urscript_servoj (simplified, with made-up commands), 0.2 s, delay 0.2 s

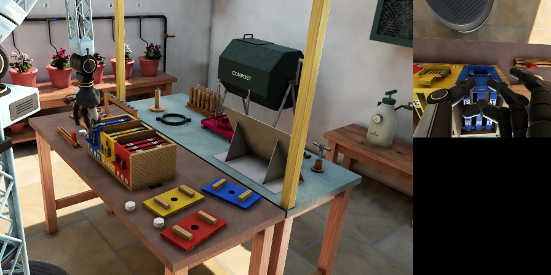R joints 23 35 4 140 9 -1 -82, 472 -135 166, 11 0 -99, 60 80 7, 23, tips 0 -25 177, 30 67 178, 0 21 179, -30 -23 134. Torso joints 617. Base. Camera -967 -970 832, 90 20 -40, 25 -97 7
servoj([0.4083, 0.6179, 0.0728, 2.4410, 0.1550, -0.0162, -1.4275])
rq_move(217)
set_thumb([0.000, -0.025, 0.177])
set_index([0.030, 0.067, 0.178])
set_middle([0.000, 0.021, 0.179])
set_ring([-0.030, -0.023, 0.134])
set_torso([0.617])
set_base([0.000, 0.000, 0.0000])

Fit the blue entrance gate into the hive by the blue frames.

servoj([0.4122, 0.6475, 0.0768, 2.4367, 0.1508, -0.0423, -1.4260])
rq_move(242)
set_thumb([0.000, -0.016, 0.174])
set_middle([0.000, 0.007, 0.174])
set_base([0.000, 0.000, -0.0001])
